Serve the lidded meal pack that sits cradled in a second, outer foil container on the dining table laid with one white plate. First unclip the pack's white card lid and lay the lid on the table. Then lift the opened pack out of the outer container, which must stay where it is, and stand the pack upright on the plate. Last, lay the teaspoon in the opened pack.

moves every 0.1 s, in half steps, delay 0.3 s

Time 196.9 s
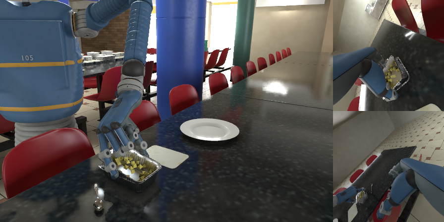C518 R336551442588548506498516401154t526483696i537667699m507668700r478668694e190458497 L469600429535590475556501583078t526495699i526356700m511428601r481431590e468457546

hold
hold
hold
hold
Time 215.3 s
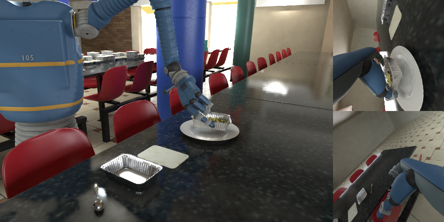C518 R336551442588548506498516401154t526483696i537667699m507668700r478668694e190458497 L548597523576564488515500599072t527492698i527360700m511428601r481431590e478446569

L496504500
L492518499
L492526499
L492526499
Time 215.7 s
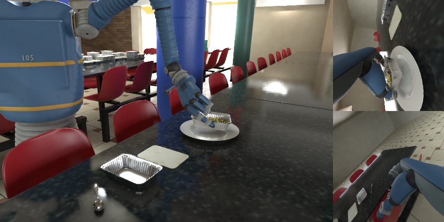C518 R336551442588548506498516401154t526483696i537667699m507668700r478668694e190458497 L548597523576564488515500599073t526492698i527359700m511428601r481431590e478446569

L496518500
L496514500
L496508502t501491501
hold
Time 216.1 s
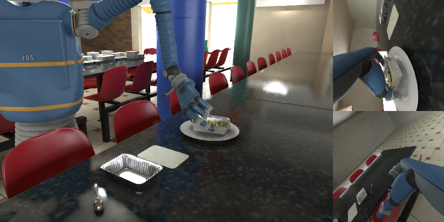C518 R336551442588548506498516401154t526483696i537667699m507668700r478668694e190458496 L547601523576564489515500599073t526492698i527359700m511428601r481431590e480449568

hold
L498496502
hold
hold
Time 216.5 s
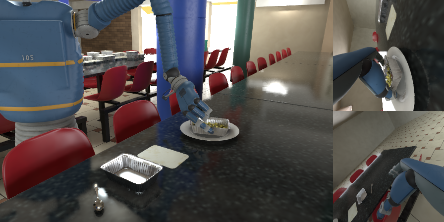C518 R336551442588548506498516401154t526483696i537667699m507668700r478668694e190458497 L547604523576564488515500599073t527492698i527359700m511428601r481431590e481452568

L498496502t500495500i500505500
Lt500499500i500501500
Lt500501500i500499500
Lt500502500i500498500
Lt500503500i500497500
Lt500505500i500495500m500501502r500501502
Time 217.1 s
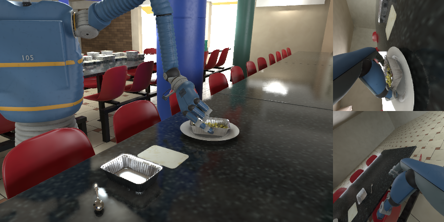C518 R336551442588548506498516401154t526483696i537667699m507668700r478668694e190458496 L547604523576564488515500599073t527493698i527359700m511428601r481431590e481452569

Lt499514500i499487500m500501508r500502507
Lt499513500i499488500m500503512r501502508
Lt499508500m500502512r501501509
Lt500501500m500500509r501501508
